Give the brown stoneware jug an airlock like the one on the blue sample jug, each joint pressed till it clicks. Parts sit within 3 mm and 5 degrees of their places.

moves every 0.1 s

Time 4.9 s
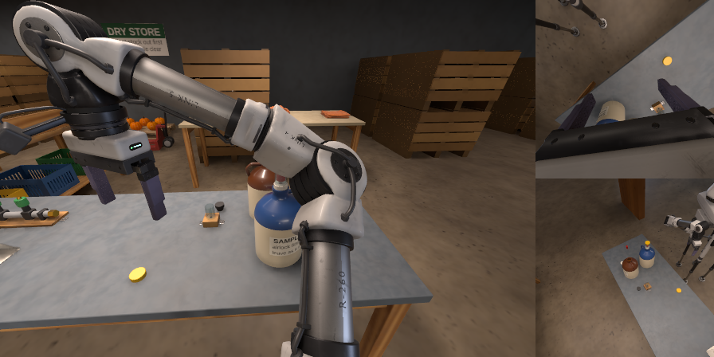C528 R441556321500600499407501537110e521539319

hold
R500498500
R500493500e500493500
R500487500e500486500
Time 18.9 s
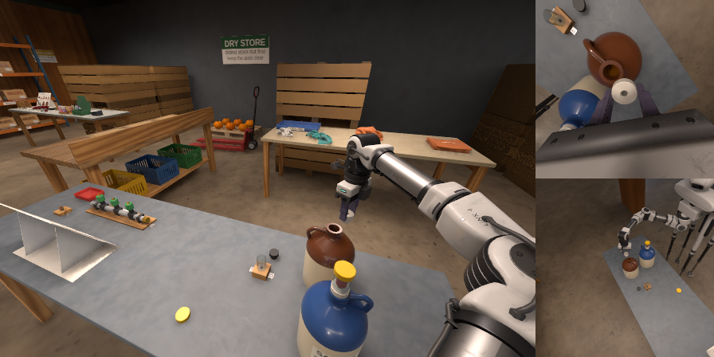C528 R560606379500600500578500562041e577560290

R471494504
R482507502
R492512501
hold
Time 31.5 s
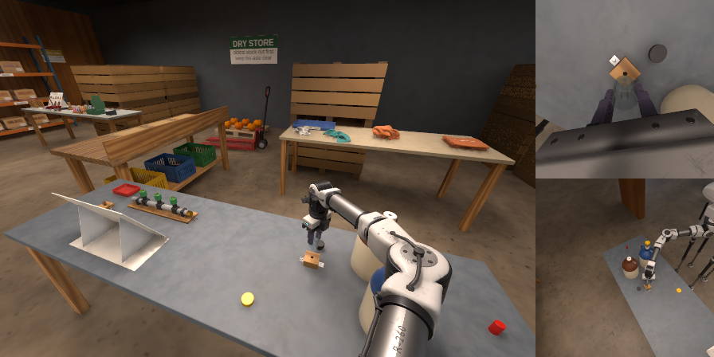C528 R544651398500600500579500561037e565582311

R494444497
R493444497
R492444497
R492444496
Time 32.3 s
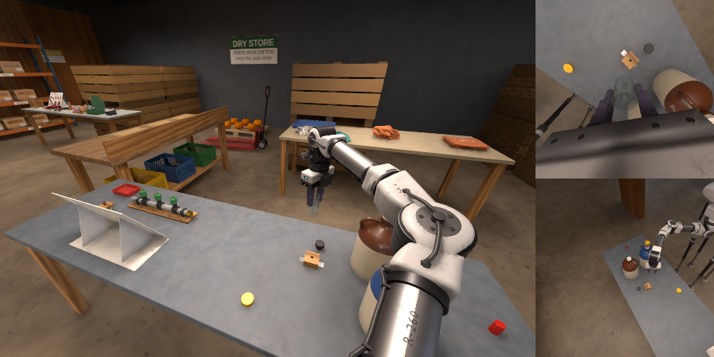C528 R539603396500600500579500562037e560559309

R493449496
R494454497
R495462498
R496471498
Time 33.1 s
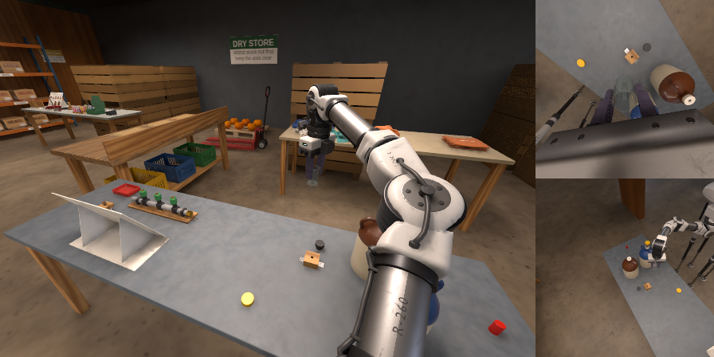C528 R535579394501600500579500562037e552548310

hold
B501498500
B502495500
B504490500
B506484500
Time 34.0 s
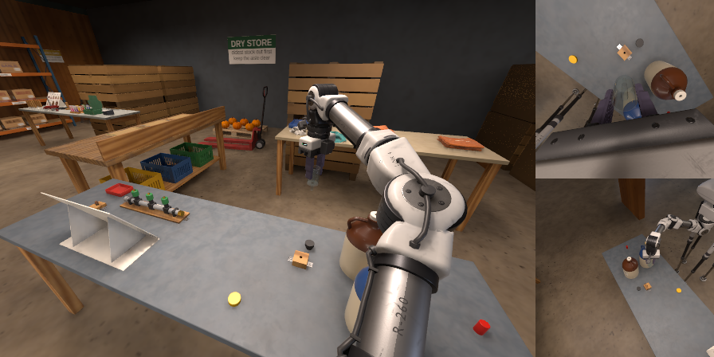C528 R535579394501600500579499562037e552548310

B513462501
B514460500
B515458500
B515457500
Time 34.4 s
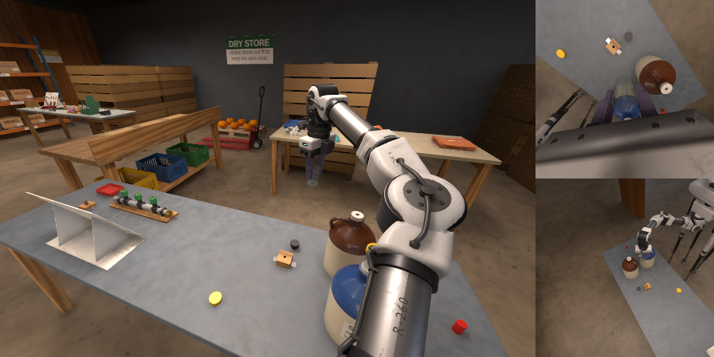C528 R535579394501600500579499562037e552548310

B515456501
B515457501
B515458500
B514461500
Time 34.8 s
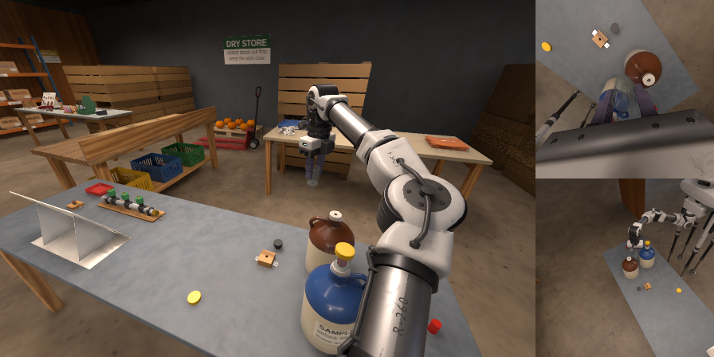C528 R535579394501600500579500562037e555548310

B513463500
B512467501
B511470501
B509475500
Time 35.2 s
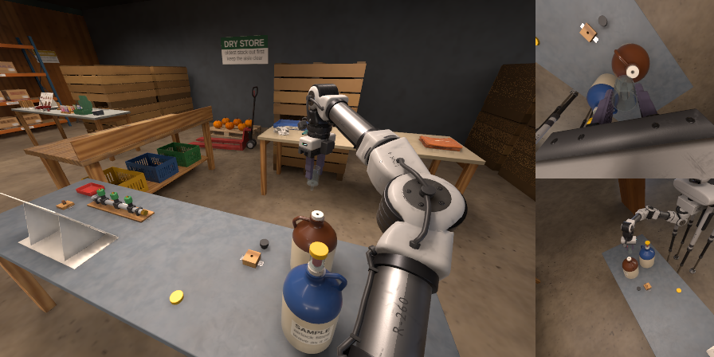C528 R535579394500600500579500562037e552548310

B507480500
B505485500
B503490500
hold
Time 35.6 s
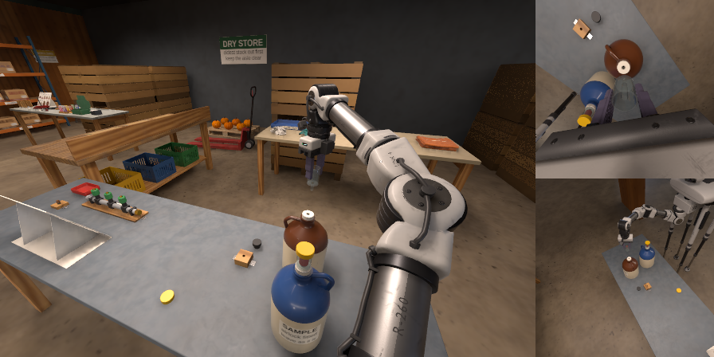C528 R535579394500600500579500562037e552548310

hold
hold
hold
hold
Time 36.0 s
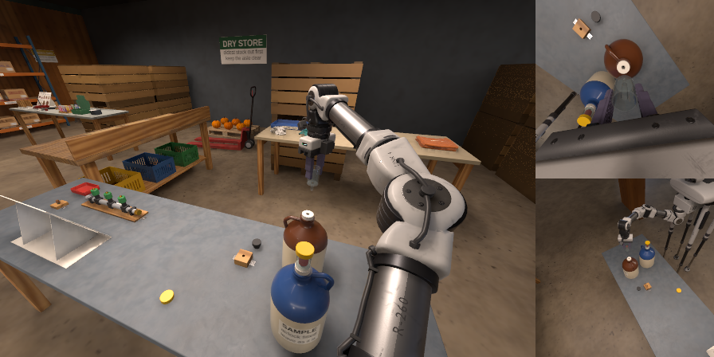C528 R535579394501600500579499562037e552548310

R499514500
R498528500
R498537500
R498536501
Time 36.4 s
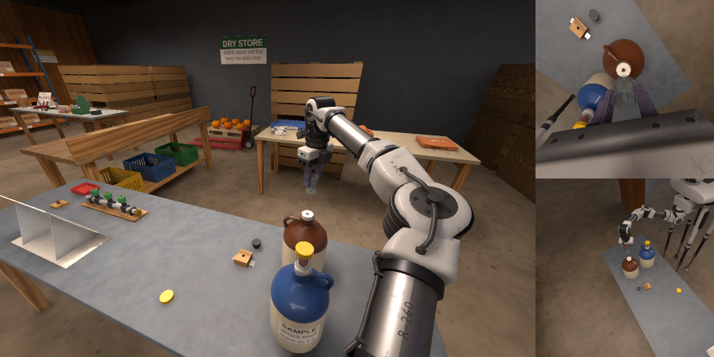C528 R535588394501600500578499562037e556552309

R499532500
R499524500
R499513500
hold
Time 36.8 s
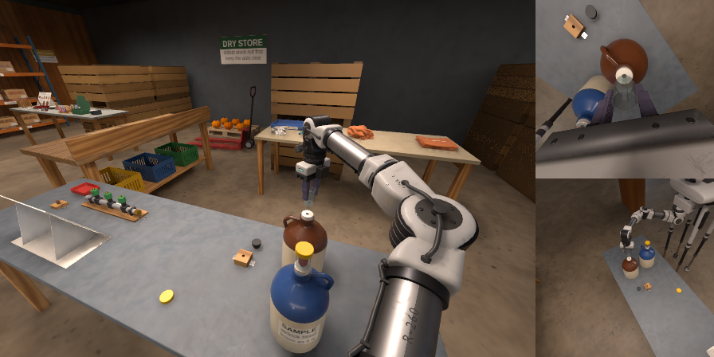C528 R534599394500600500579500562037e559557309

R500500500
hold
hold
R500502500
R500505500
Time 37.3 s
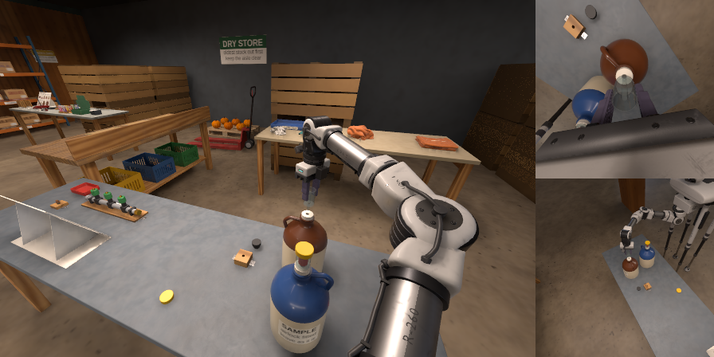C528 R534600394500600500579500562037e559557309

R501508500
R501509500
R500508500
R500507500
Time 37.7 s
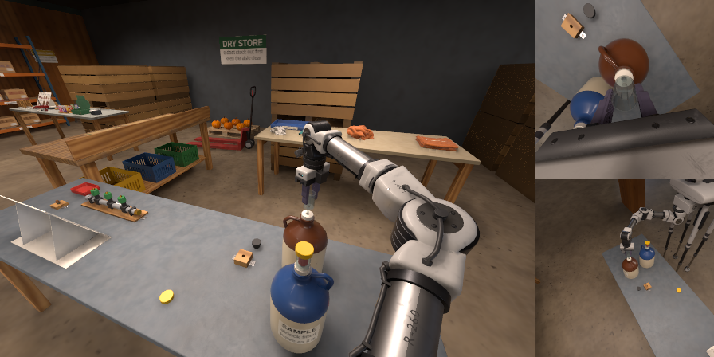C528 R534603394500600500579500562037e560558309

R500508500
R500509500
R500510500
R500510500
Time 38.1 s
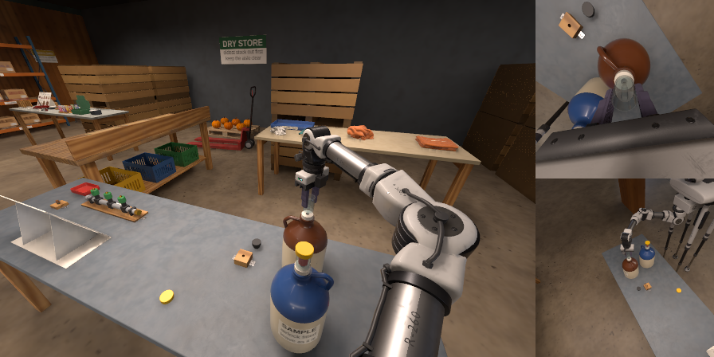C528 R534607394500600500578500562037e561560309

R500510500
R500509500
R500509500
R501509500
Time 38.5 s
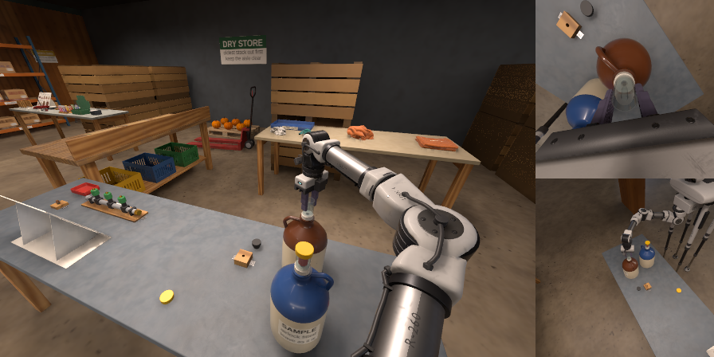C528 R534610394500600500579499562037e562561309

R501512501
R501514501
R501514501
hold
R501509501
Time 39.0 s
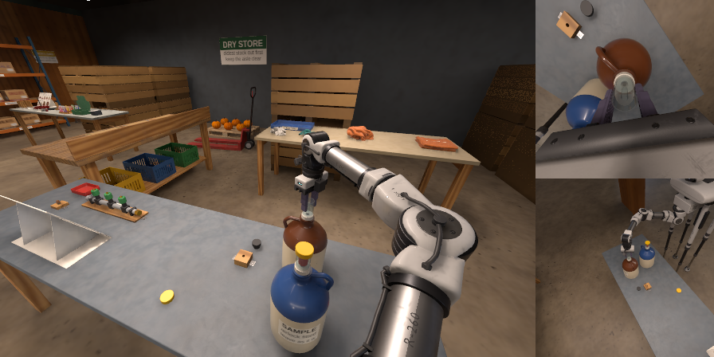C528 R534610395500600500578500562037e562562310

R501505501
R501501500
R501498500
hold
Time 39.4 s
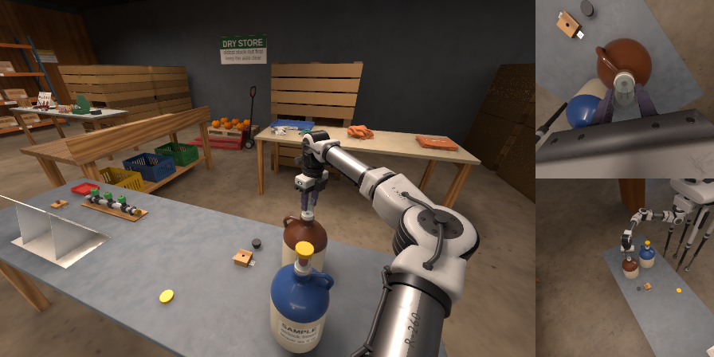C528 R534610394500600500578500562037e562561309

hold
R501498500501500500514
hold
hold
hold
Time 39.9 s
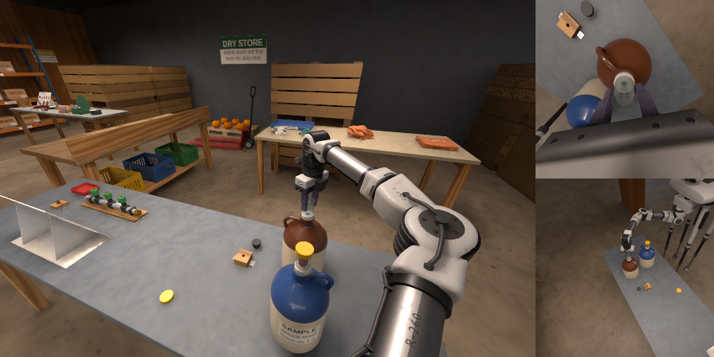C528 R534610394500600500579500562047e562561309

hold
hold
R499492500
R499477500
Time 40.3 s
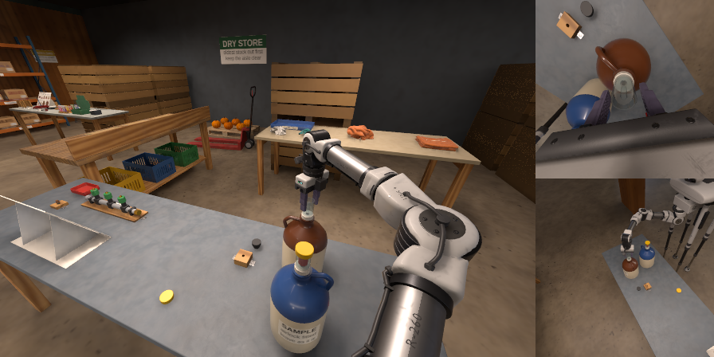C528 R534608394500600500579500562051e562561309

R505470495500500500494
R517474485
R528490477
R534510472
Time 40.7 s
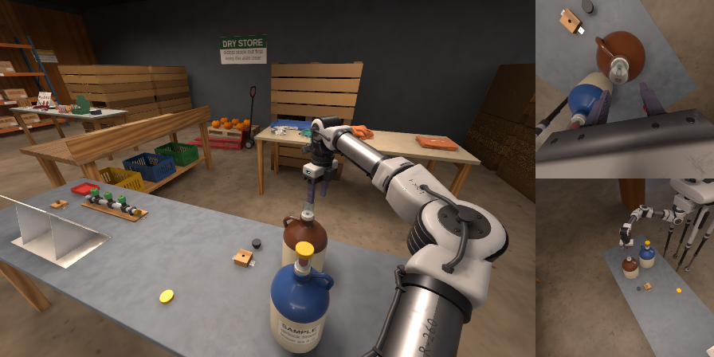C528 R539598390500600501579499562051e566556303

R536525469499500500500
R537531469
R536532470
R535532471
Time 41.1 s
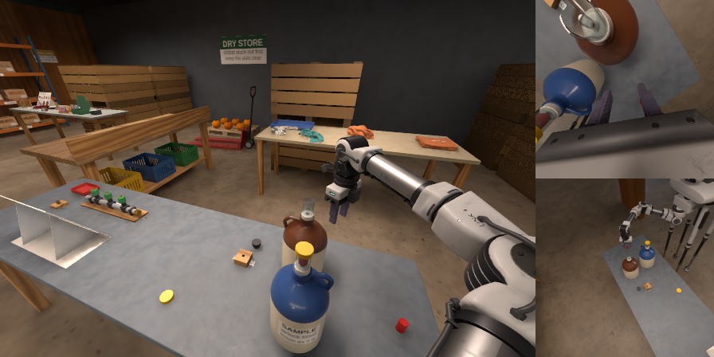C528 R556610376500600500579500562045e578561289

R535533471
R536533470
R536532470
R536532470
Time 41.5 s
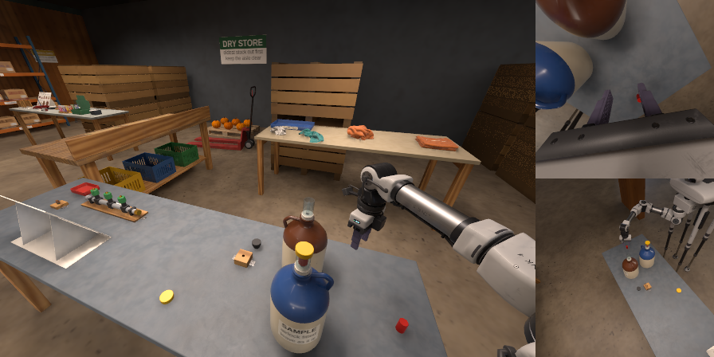C528 R571624363500600500578500562045e587567274

R535533470
R535533470
R535533470
R536533471500500499500
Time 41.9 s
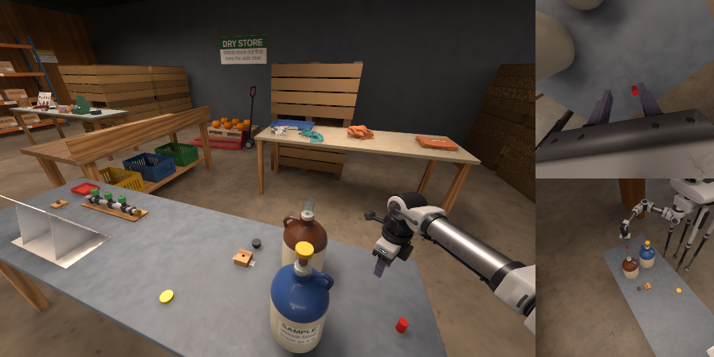C528 R585638350500600500578500562045e592574260

R534534471
R532535472
R529535476499500500500
R524534481
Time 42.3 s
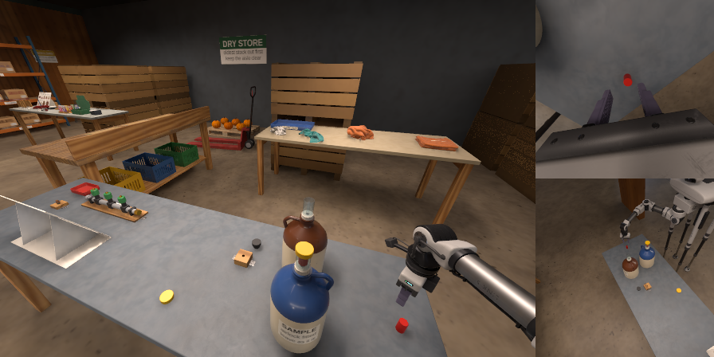C528 R599653339500600500578500562045e594581249

R515531487
R508526493
R503518498
R500508500
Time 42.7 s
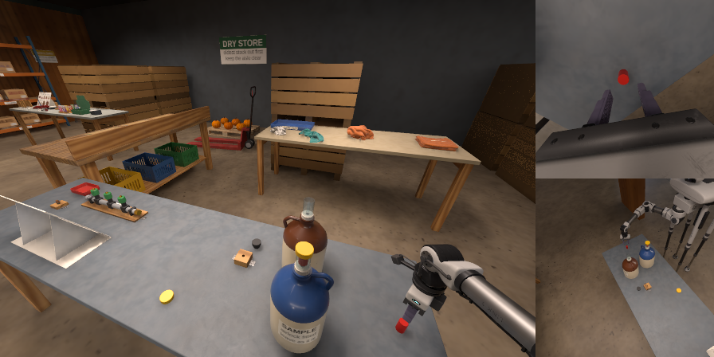C528 R603664335500600500578500562045e594587247

R499502500
hold
hold
R499509500
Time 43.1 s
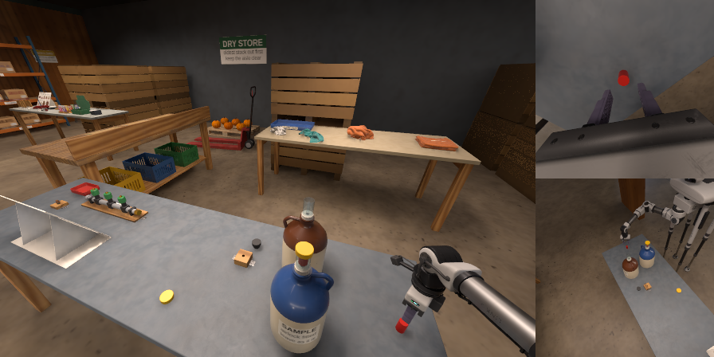C528 R603665335500600500578500562045e594587247

R499519500
R499524500
R499522501
R499518500
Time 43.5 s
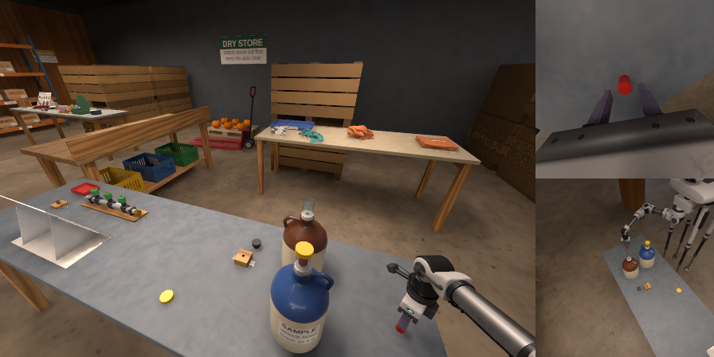C528 R602674335500600500578500562045e594591248

R500513500
R501507500
hold
R500500500
hold
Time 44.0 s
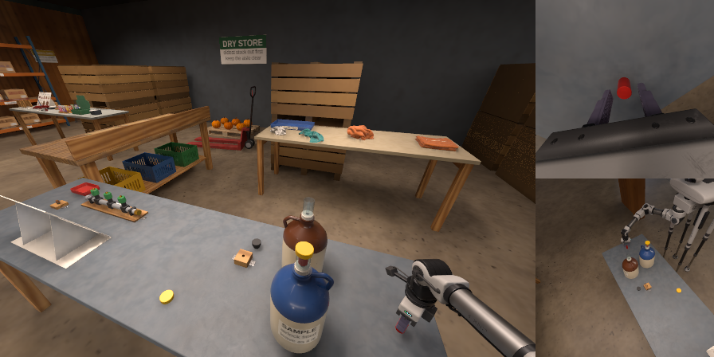C528 R602677335500600500578500562045e594593249

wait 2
R500500499500500500460
R500500499500500500460
R500500500500500500460
R500500500500500500464
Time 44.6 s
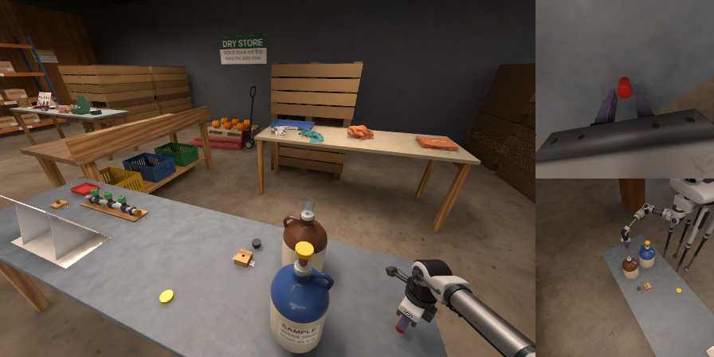C528 R602677335500600500578500562024e594593248

hold
R500500500
R500492501
R499479501
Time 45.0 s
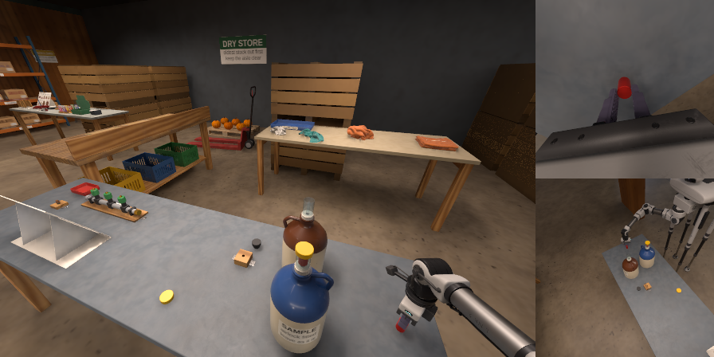C528 R602674335500600500578500562024e594593248

R494466505
R487458511
R480457517
R476458521
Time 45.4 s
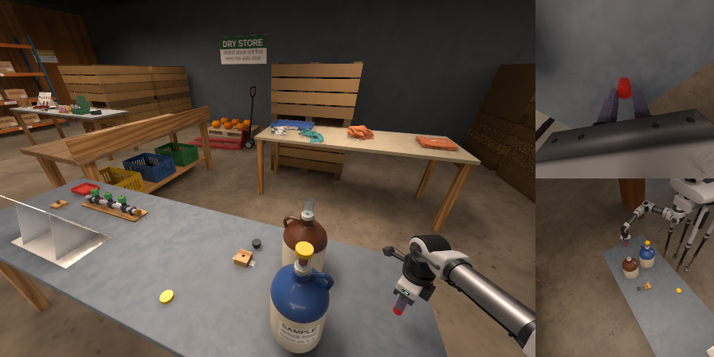C528 R598659339501600500578500562024e594584250

R472460524
R470461525
R469463525e495487523
R470463526e493485525
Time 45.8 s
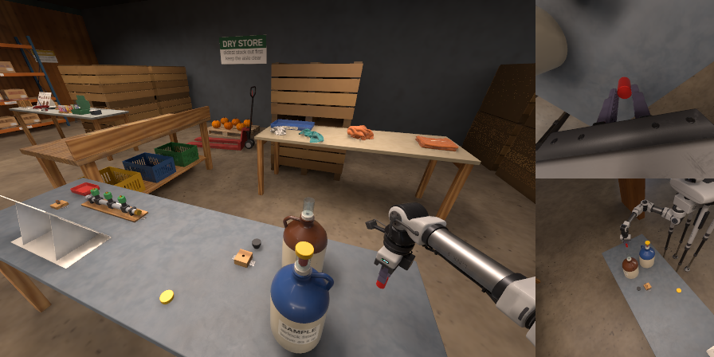C528 R584641351501600500578500562024e593576260

R470464526e492485526
R469464527e490483527
R468464526501500501500
R469464526
